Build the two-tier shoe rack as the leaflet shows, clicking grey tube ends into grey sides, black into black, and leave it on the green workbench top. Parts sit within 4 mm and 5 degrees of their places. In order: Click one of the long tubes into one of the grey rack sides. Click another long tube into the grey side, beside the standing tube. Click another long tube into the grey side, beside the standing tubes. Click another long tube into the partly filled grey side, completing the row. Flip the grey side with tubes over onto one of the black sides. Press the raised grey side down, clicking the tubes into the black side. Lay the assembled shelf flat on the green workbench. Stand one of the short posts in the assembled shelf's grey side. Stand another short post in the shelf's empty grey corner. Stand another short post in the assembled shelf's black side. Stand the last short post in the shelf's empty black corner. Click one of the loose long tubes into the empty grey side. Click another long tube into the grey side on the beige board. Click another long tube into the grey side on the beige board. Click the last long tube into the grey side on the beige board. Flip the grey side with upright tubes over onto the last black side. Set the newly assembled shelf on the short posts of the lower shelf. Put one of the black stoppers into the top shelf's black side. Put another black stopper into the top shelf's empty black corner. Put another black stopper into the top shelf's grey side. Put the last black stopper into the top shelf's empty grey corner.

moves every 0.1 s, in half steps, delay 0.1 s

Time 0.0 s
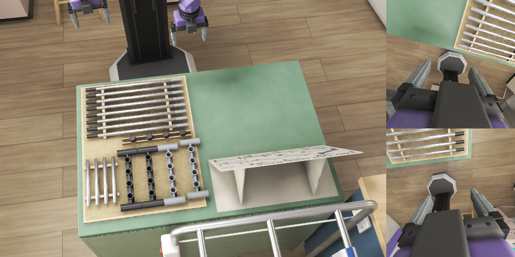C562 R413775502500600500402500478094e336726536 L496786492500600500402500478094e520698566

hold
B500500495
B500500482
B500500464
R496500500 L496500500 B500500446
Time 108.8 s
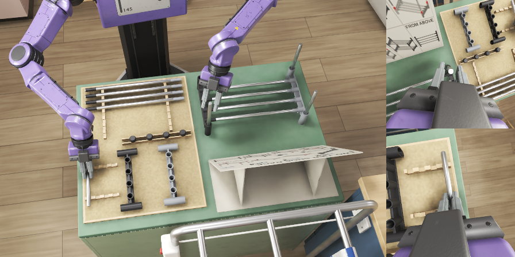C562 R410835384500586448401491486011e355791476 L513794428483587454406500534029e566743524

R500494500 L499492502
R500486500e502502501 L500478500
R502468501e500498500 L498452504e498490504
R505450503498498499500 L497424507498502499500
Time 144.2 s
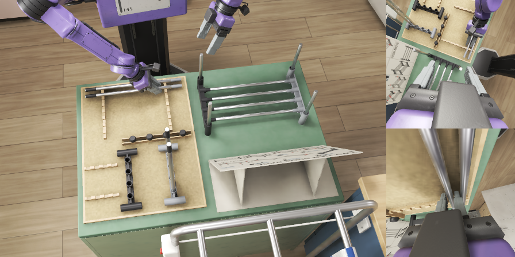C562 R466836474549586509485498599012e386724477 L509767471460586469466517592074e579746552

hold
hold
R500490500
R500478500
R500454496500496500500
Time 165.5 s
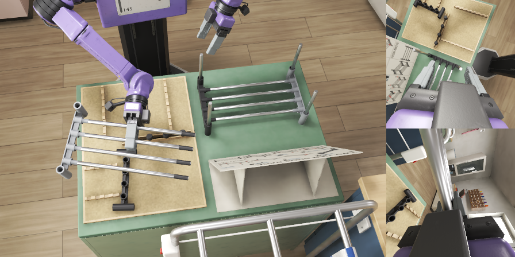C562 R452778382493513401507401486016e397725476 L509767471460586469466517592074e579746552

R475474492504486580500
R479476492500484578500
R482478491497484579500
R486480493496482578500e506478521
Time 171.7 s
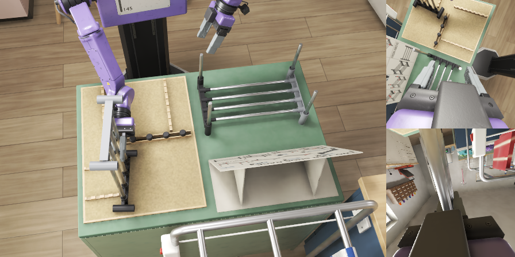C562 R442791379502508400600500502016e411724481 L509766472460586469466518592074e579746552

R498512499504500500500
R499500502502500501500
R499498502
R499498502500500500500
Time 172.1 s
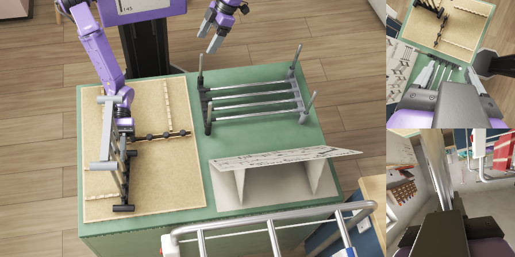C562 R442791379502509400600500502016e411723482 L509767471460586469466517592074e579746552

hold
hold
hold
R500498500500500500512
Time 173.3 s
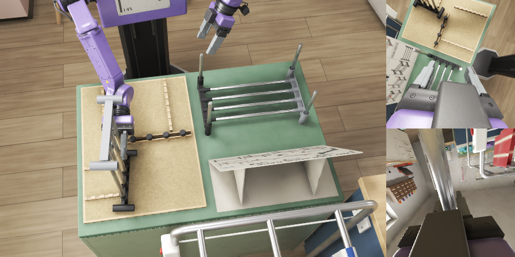C562 R442785379502504400600500502028e410721483 L509767471460586469466517592074e579746552

R499480497
R500490500
hold
R500500500500500500472
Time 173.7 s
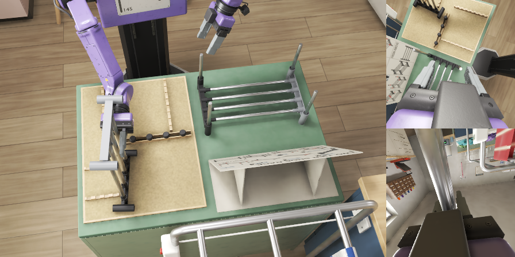C562 R442781379502500400600500502028e410720483 L509767471460586469466517592074e579746552

R500500500
hold
hold
hold
hold
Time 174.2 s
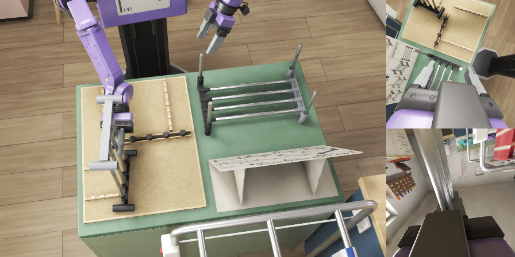C562 R442781379502500400600500502016e410720483 L509767471460586469466517592074e579746552

R500498500 L500496500
R500486500e498488499 L500486500e502492496
R500470500e498470499 L500470500e502476496
R500450500e498452499 L497452501e502458496
R499436502e499442502 L499438502e498444499
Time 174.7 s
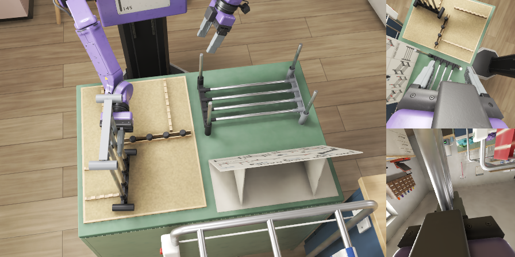C562 R442777379502500400600500502016e410716483 L509762470460586469466517592074e579743551

R499432502e500440504 L499434502e498440499
R499436502e500442504 L500438500e498442499
R500444500e500446500 L500446500e500446500
R500446500e500448500 L500448500e500448500
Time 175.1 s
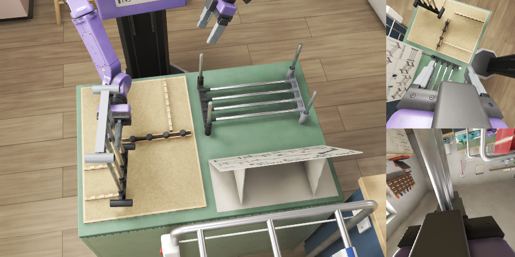C562 R442766379502500400600500502016e409706484 L509752471460586469466517592074e578733551

R500448500e500450500 L499450502e500450500
R499448502e500450500 L499448502e500450500
R499448502e500450500 L499448502e500450500
R500448500e501450498 L499450502e500450500
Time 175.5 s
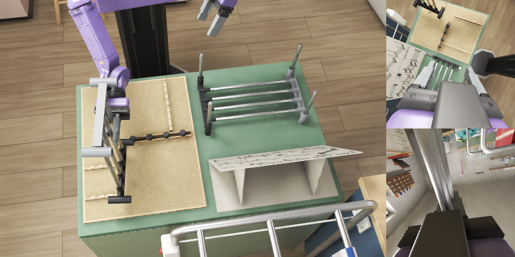C562 R442757379502500400600500502016e409697484 L509743471460586469466517592074e578724551

R500454500e502454496 L500456500e501452503
R500466500e502462492 L500468500e503460504
hold
hold
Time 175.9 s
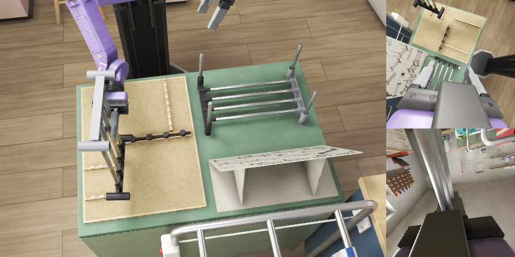C562 R442751379502500400600500502016e410690483 L509736471460586469466517592074e579717551

hold
hold
hold
R495498511493504497500
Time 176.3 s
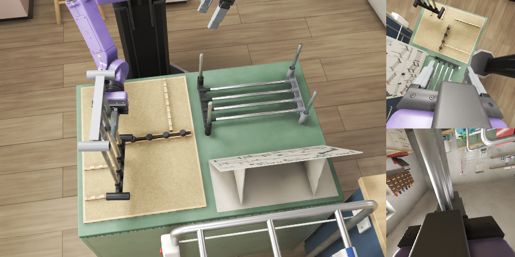C562 R442751379502500400600500502016e410690483 L509737470460586469466517592074e579717551

R485500522485508490500
R475506543471516482500
R468508560461524479500
R478510583460530492500e535536484
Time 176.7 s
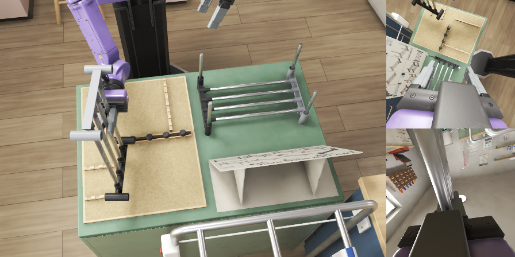C562 R438752385494487401599490495016e411693481 L509737471460586469466517592074e579717551

R494504595464534509500e548532497
R520498596482532533500e540520504
R542494587495528551500e530508508
R560488574509522564500e518496513
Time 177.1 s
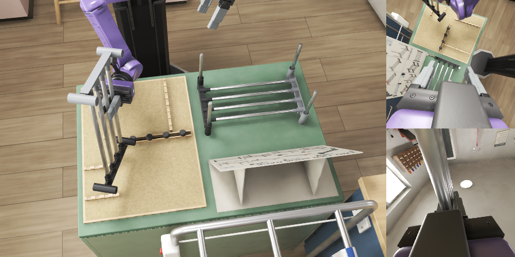C562 R440752400480470407598502478016e418697481 L509737471460586469466517592074e579717551

R566490561517514570500e502492505 L497496501
R569490551520508574500e499488511 L487486494503506504500
R568492544521504575500e502484514 L474468485506512510500
R568494542521502575500e511480523 L448456461511522514500
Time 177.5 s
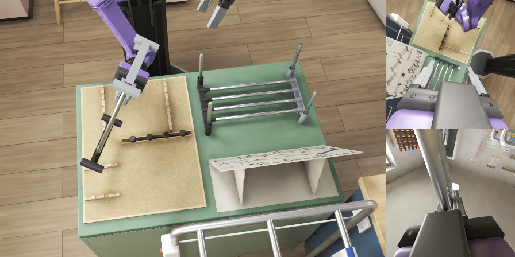C562 R451751410486473405585545474016e419695483 L508735470457586471468515594074e578716549

R568498539522502573500e514478527 L424450436513528520500
R566498539522500573500e507480521 L403466411513530520500
R561502539522498573500e488486505 L391486391511528519500
R559504540521496575500e482488500 L385510380508522515500
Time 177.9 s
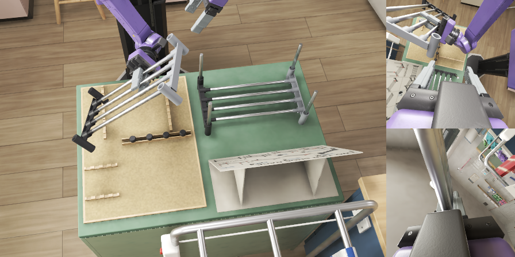C562 R463751417495481402556581482016e420692487 L494728457445582487483505598074e568709530

R556506541522494573500e487486505 L386526378506518514500
R555506538521494572500e499484515 L390538384503514512500
R551504538520494565500e502484519 L396546394502510510500
R541502531515496552500e502488514 L408554420499506506500
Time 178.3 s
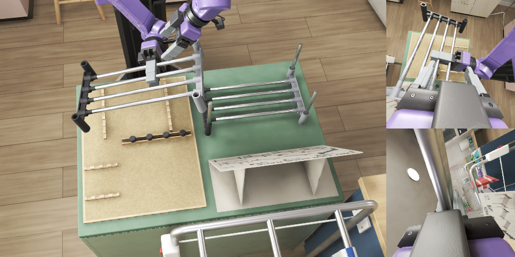C562 R472752424503494400517598494016e419690488 L475734436438579496494500600074e550711509

R529502523511496537500 L420560445500504504500
R514500511506498521500 L438554472
L457540488
L479522497497498501500
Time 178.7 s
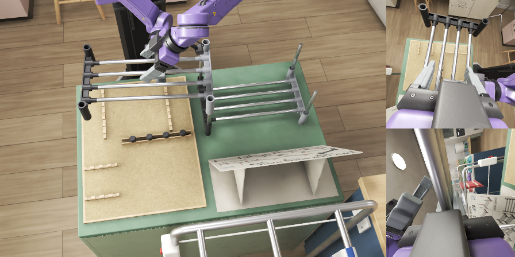C562 R476753427505500400500600500016e419689490 L463743429437577498496499600074e540715501

hold
L500502500
hold
hold
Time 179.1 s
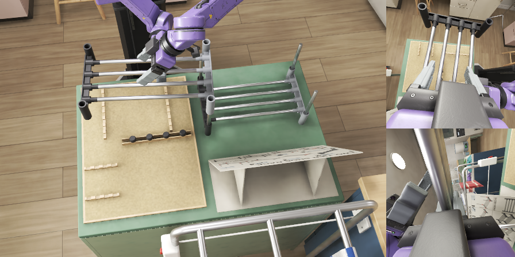C562 R476753427505499400500600499016e419689490 L462744428437577497495500600074e540715501

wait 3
L497510501
L496522500
L492542498
L488552497500498500500
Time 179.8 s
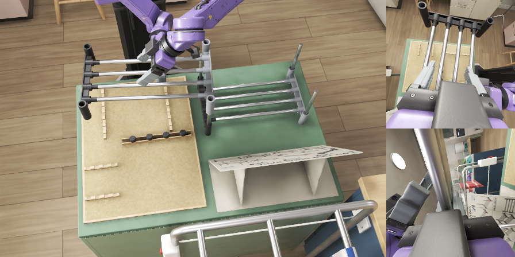C562 R476753427505499400500600499016e419689490 L461746428436577497495500600074e540716501

L490552497
L492540498
L496524500
L497510501500500500460
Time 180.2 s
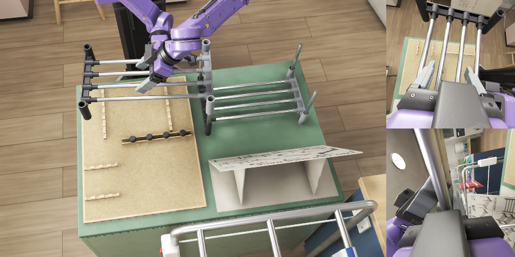C562 R476753427505500400500600500016e419689490 L460755428437577496495500600074e540719500

L499500502500500500460
L499496502500500500460
R500496500 L499498502501500498460
L500500500500500500460
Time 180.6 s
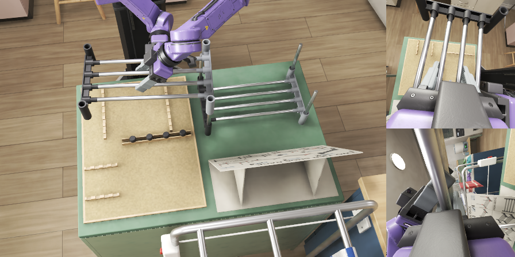C562 R476753427505500400500600500016e419689490 L460755428436577496495500600055e540719500

L500500500500500500460
hold
L499500502
hold
L499500502
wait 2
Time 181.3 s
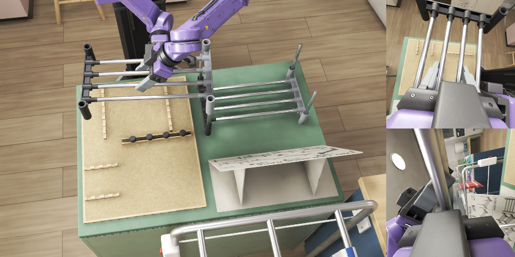C562 R476753427505500400500600500016e419689490 L460755428436577496495500600055e540719500

hold
hold
R500498500499500502516
hold
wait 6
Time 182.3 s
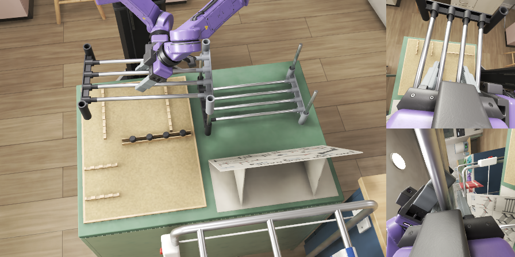C562 R476752427505499400500600499032e419689490 L459755428437577497494500600055e540719500

R499500511
R499500524
R497498552
R496498582e512480530
R487494605505502498500
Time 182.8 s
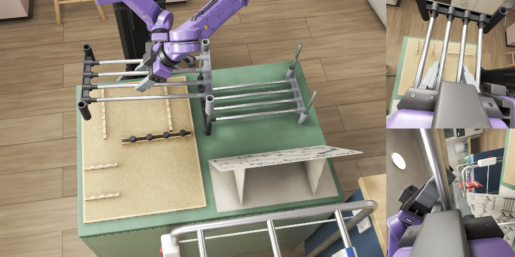C562 R476753431505500400500600500032e421687493 L459755428437577496494500600055e540719500

R476486613512506495500
R456472601523512489500e452450539 L508502497
R436458582536518484500e405446523 L518514491501498498500
R421448562546522482500e366452506 L544530483503498499500
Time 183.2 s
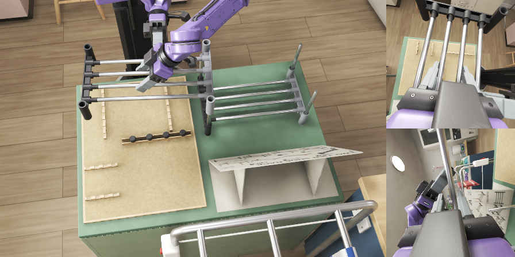C562 R471750450502508400503600508032e414679499 L460755428436577496495500600055e540720500

R416442546550524480500e352462503 L572548479504496500500e529534505
R425448535545520482500 L606556487504496500500e553538519
R445460527536516486500 L632554507504494500500e576534537
R469476518521510493500 L648542530e591526555
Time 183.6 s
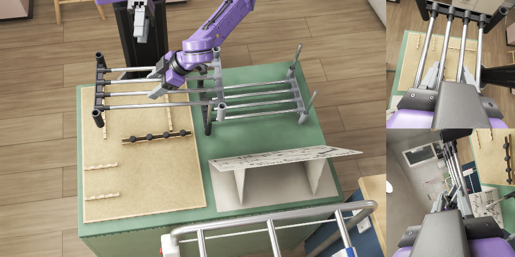C562 R457740457493535407516593533032e390674499 L473764425437577497493498600055e548725502

R486488511511506496500 L652532549500496500500
L651522560
L647518567498496499500
L646514571
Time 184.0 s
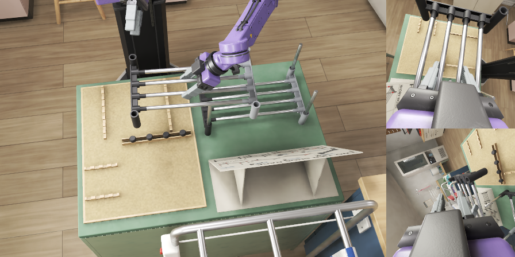C562 R454738459491542410520590539032e387674500 L499769433437577495490498599055e565728516

L646510575e572514599
L645506577500498500500e562518601
L644506579e553520601
L637508575497498501500
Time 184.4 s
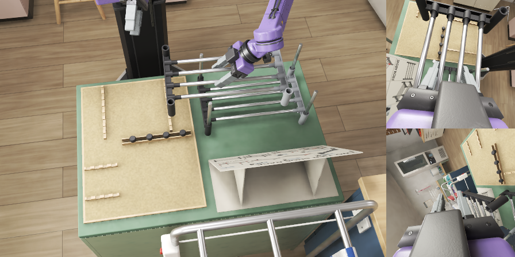C562 R454738459490542410520590539032e387674500 L524772446437577493488499599055e576731534

L622512568498498499500
L595518555
L562518537
L532514520500500500500
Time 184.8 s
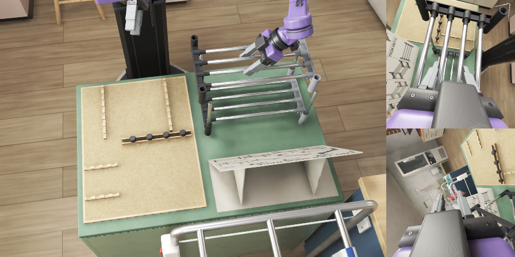C562 R454738459490542410520590539032e387674500 L544774457437577491487500599055e581733547

hold
L504502502
hold
hold
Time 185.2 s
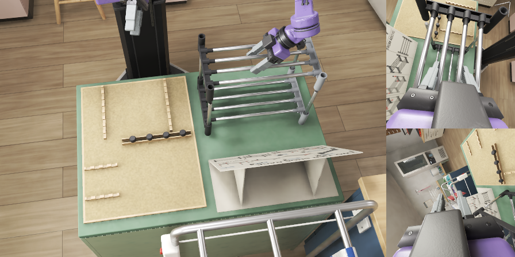C562 R454738459490542410520590539032e387674500 L547776459437577491487500599055e581733548

hold
L500498500
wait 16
L501508498
L502520496499498502500
L500534496
L502540496
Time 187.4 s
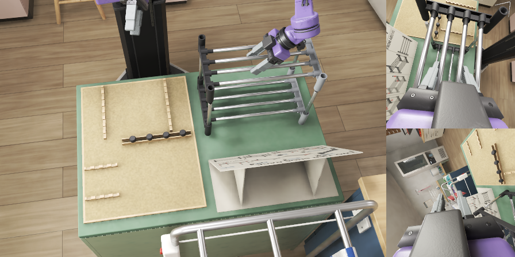C562 R454738459490542410520590539032e387674500 L547778458436577491486500599055e581734547

L501542498
L500542500
L499538502
L499534502
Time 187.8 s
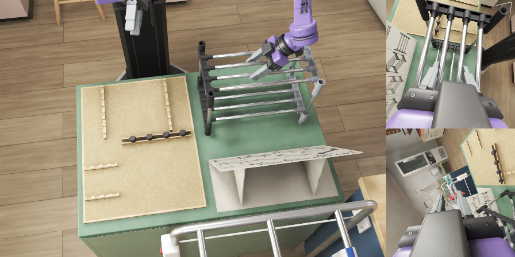C562 R454738459490542410520590539032e387674500 L547785458436576491486500599055e581736547

hold
L500508500
hold
hold
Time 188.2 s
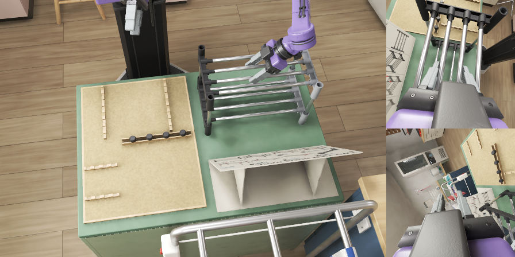C562 R454738459490542410520590539032e387674500 L547788458436577490486501599055e581736547

hold
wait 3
L500504500502500501519
hold
hold
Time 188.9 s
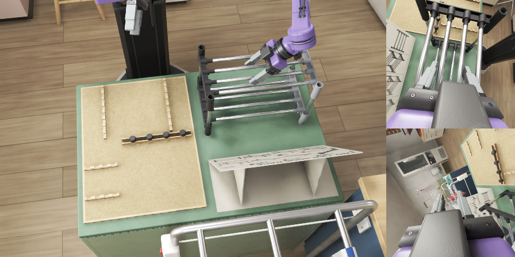C562 R454738459490542410520590539032e387674500 L547789458436576491486500599074e581736546

hold
hold
L497486501
L498472499
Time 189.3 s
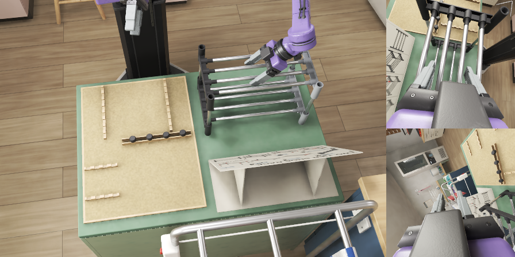C562 R454738459490542410520590539032e387674500 L547789458436576491486500599074e581736546

L487448496
L468432489501498498500
L431430478504496497500e493484474
L397438465506494496500
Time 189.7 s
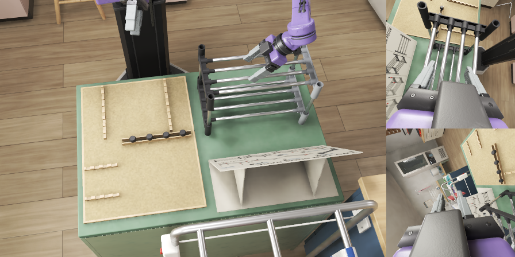C562 R454738459490542410520590539032e387674500 L543779456437577491485500599074e581733545

L366456455509492495500
L352472448510490494464
L345490445509488491500e459478411
L345506445507486490500
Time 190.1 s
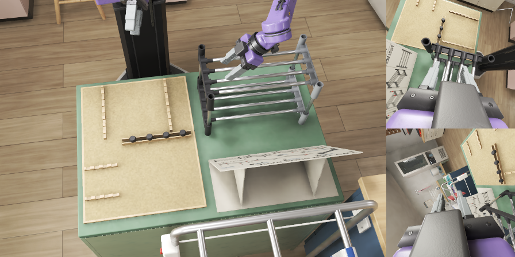C562 R454738459490542410520590539032e387674500 L519773448440580492479494598038e576729533

L345524445506486487500
L349540444506484487500
L352556444505484485500e415488401
L358568444503482484500e403498402
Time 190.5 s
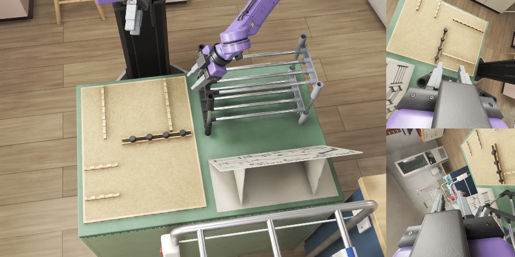C562 R454738459490542410520590539032e387674500 L493778438447585491471492595038e564726515

L362580446502482483500e395506409
L368588447500482482500e382508414
L372596447501482480500e369518421
L374600448501482480500
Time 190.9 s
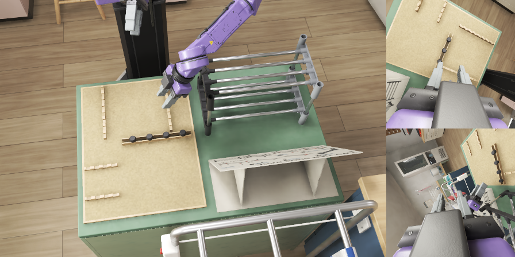C562 R454738459490542410520590539032e387674500 L470793429458590488461493592038e544727500

L380604449501482480500
L386608451498484481500
L407606459498486486500
L430600470496490489500
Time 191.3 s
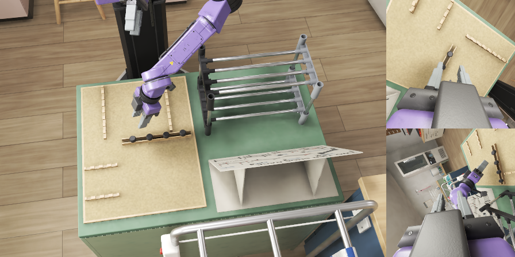C562 R454738459490542410520590539032e387674500 L450811420469594486452497588038e517736491

L462584482496492494500
L484564492497496496500
L498538495
hold
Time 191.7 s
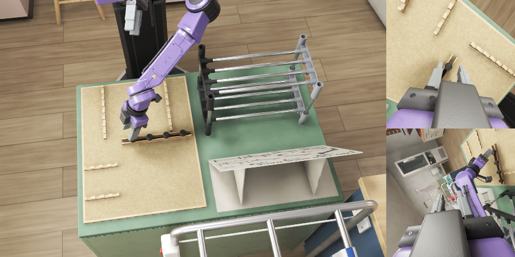C562 R454738459490542410520590539032e387674500 L444823418472595485449499586038e506744491

hold
hold
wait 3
L502508501
L500518500e496516503
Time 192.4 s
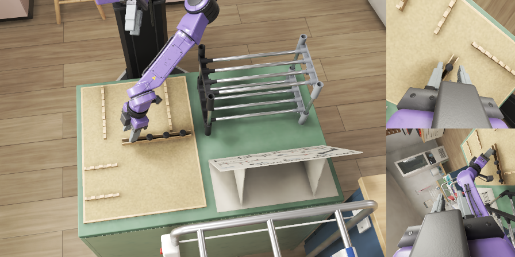C562 R454738459490542410520590539032e387674500 L445823418472595484449500586038e506744491

L502534501e492528503
L500544500e487538505
L503542499
L500534500499500497500
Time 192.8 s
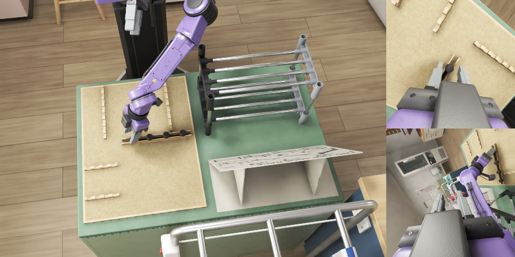C562 R454738459490542410520590539032e387674500 L445829418472595484449499586038e504750492

L500520500
L499508502498500499462
hold
hold
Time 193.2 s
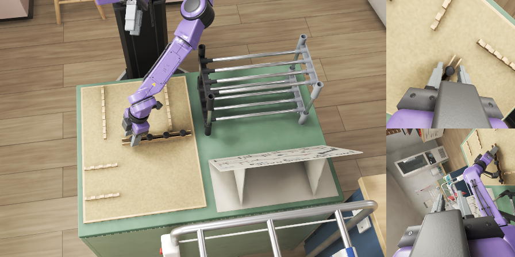C562 R454738459490542410520590539032e387674500 L445833418473595484449500586023e504751492

L500500500
L500498500
L500488500
L500474500
